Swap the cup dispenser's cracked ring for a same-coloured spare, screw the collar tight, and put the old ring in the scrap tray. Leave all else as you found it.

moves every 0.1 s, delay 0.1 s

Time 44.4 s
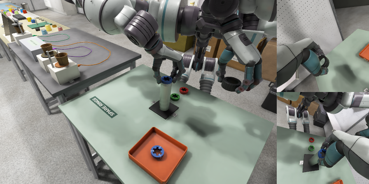C538 R527593391500600500595500531041t522526653i530587655m506587655e430517459 L578580364500600500445500583050t521478653i530407655m506408655e667501350

Rt500505499i500497499m500499500
R500501500t500499500i501500500m500500501
Ri501500500m500501500
Rt500499500i500501500
Rt500499500i500501500m500501500
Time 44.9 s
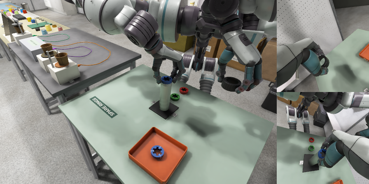C538 R527593391500600500595500531043t522525653i530588655m506588655e430517459 L578580363500600500445500583050t521478653i530407655m506408655e667501350

R500500500t500499500i500502500m500502500
Rt500495500i500505500m500505500
Rt500494500i500507500m500508500
R500495500t500496500m500506500 L496500502
R500488500t500499500e500499502 L490499505
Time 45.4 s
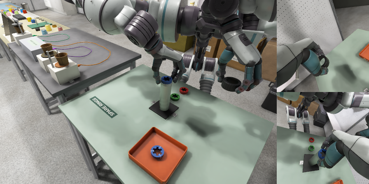C538 R527593391500600500595500531052t522521653i530593655m506593655e430517459 L578580363500600500445500583050t521478653i530407655m506408655e667501350

R496482498 L479499512
R491480495 L467498519
R479481489 L457499524e442485501
R465485481 L452499527e437484504
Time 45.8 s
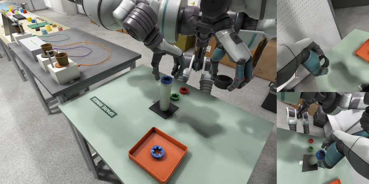C538 R526586390500600500595500532056t522519653i530596655m506596655e430516460 L571580368500600500445500583050t521478653i530407655m506408655e656498348

R455490476 L450500528e436488506
R451493473 L450500528e437492508
R450495472 L450502527e439494510
R450495471 L451502527e440496513
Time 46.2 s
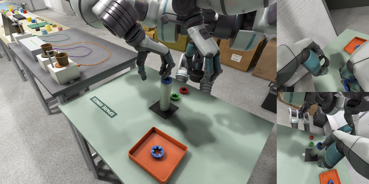C538 R510581381501600500595499531056t522519653i530596655m506596655e429518462 L551580378501600499445501583050t521478653i530408655m506408655e630493350

R450497472 L454504527e445499513
R449498472 L459507524e451502513
R450500472 L469510517
R452502472 L484512509
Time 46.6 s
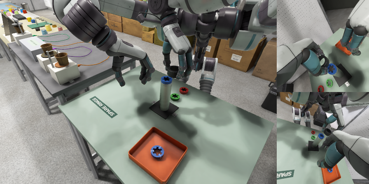C538 R492580371502600501595498531056t522519653i530596655m506596655e428520460 L534581387501600500445501583050t521478653i530408655m506408655e606492355

R461505476e502505486 L495510502
R474506483499500502500
R486507491
hold
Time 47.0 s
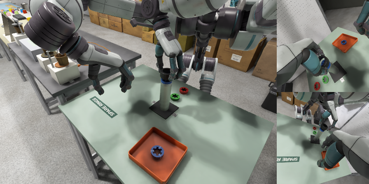C538 R475581361502600501595498531056t522519653i530596655m506596655e429522454 L527585390501600500445501583050t521478653i530408655m506408655e600494356

hold
hold
hold
hold
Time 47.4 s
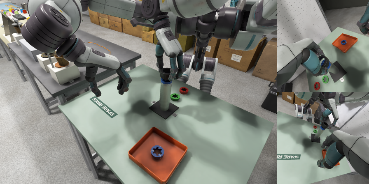C538 R472582359500600500595500531056t522519653i530596655m506596655e429522454 L527585390500600500445500583050t521478653i530408655m506408655e600494356

hold
L500501501
L500503501
L500505501
L500505500t502488498m500505498
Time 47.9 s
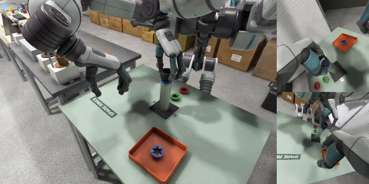C538 R472582359500600500595500531056t522519653i530596655m506596655e429522454 L527586391500600500445500583050t521478653i530408655m506408655e600494356

L500505500
L500505500
L500505500
L500505500
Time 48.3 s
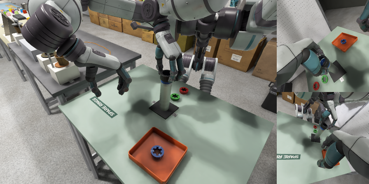C538 R472582359500600500595500531056t522519653i530596655m506596655e429522454 L527588391500600500445500583050t522478653i530408655m506408654e599495355

L500505500
L500505500
L500505500
L500505500
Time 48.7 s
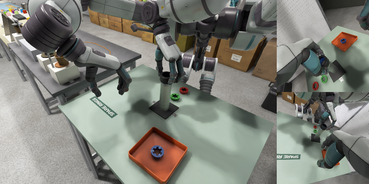C538 R472582359500600500595500531056t522519653i530596655m506596655e429522454 L527590391500600500445500583050t522478653i530408655m506408654e598497355

L500505500
L500505500
L500505500
L500505500t500487498
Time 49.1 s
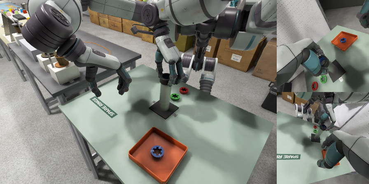C538 R472582359500600500595500531056t522519653i530596655m506596655e429522454 L527592391500600500445500583050t522478653i530408655m506408654e598498354

L500504500
hold
L500500500
hold
hold
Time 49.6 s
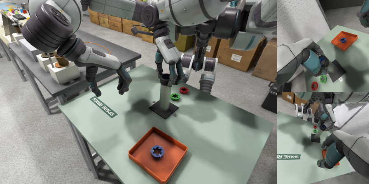C538 R472582359500600500595500531056t522519653i530596655m506596655e429522454 L527593391500600500445500583050t522478653i530408655m506408654e597498354

hold
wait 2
L500501500500511500500t500485498i500509499
L500501500500524500500t500479497i500512498m501506499
L500501500500539501500i500513498m501507499
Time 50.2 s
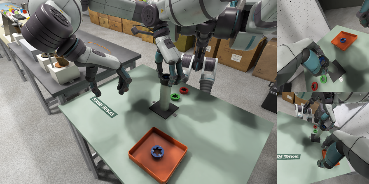C538 R472582359500600500595500531056t522519653i530596655m506596655e429522454 L527592391500600500449500586050t522478653i530408655m505408654e598498354

L500501500501549501500t501479496e537505484
L500501500501555501500t501480497
L500501499500556501500t501482497i499511498m500506499e558515477
L501501499500556501500t501483497i499510498
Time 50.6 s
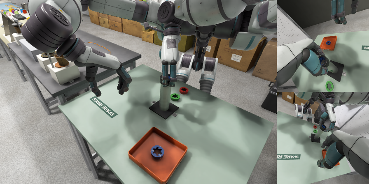C538 R472582359500600500595500531056t522519653i530596655m506596655e429522454 L527593391501600500508500600049t521478653i530408655m506408654e611500349

L501501499501556501500t501484498i500508499m500505499e570528477
L501501499501553501500t501485498i500508499
L501501499501551502500i500507499m501504499e563531485
L501501498501546502500t499486498e553524492
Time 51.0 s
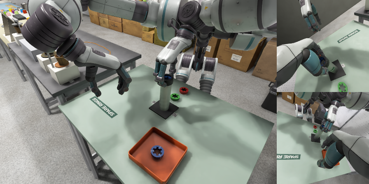C538 R472582359500600500595500531056t522519653i530596655m506596655e429522454 L527593391502600499575499566050t522479654i530408655m506409654e636509341

L500501498502542501500e543515496
L500501498501538501500
L500501498501537501500
L500501498501536501500t499485498
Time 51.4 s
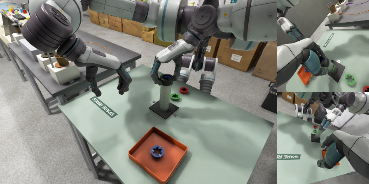C538 R472582359500600500595500531056t522519653i530596655m506596655e429522454 L527593392501600499598499519050t522479654i530408655m506409654e652516339

L500501498502535501500e505534491
L499501498502535501500
L499501497501536500500
L499501498501537500500
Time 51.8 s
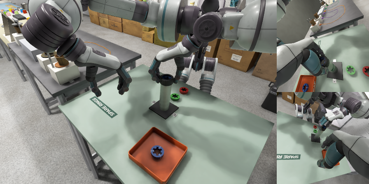C538 R473582359500600500595500531056t522519653i530596655m506596655e429522454 L528593392500600500593500464050t522478654i530408655m506409654e655528336

L499501498501540500500e475537491
L499501498501545500500
L499501499500550500500e455532494
L499501499500554500500e447526497
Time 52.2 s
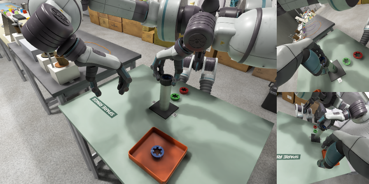C538 R473582359500600500595500531056t522519653i530596655m506596655e429521454 L528593391500600500560500420050t523477654i530407655m506408654e647543332

L498501499500556499500t497487498i499509499e440517501
L498501499500557499500e437511505
L498501499500556499500
L498501500500556499500e441499511
